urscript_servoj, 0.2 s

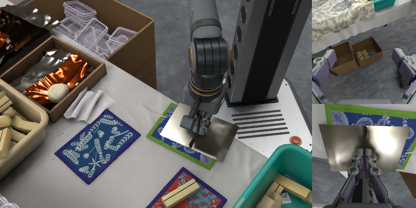R joints -9 20 84 21 -76 32, 361 -339 761, 0 0 -100, -56 -83 0, 1. L joints 2 37 62 107 -74 68, 478 322 909, 40 -80 -44, -91 -39 -12, 106. Torso joints 850. Camera 801 -468 1443, -61 4 -79, 10 99 -3
servoj([-0.1553, 0.3528, 1.4719, 0.3605, -1.3225, 0.5596]) # right
rq_move(252) # right
servoj([0.0431, 0.6478, 1.0850, 1.8722, -1.2835, 1.1870]) # left
rq_move(0) # left
set_torso([0.850])

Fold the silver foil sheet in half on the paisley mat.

servoj([-0.1632, 0.3612, 1.4899, 0.3686, -1.3345, 0.5663]) # right
rq_move(255) # right
servoj([0.0431, 0.6478, 1.0865, 1.8714, -1.2830, 1.1887]) # left
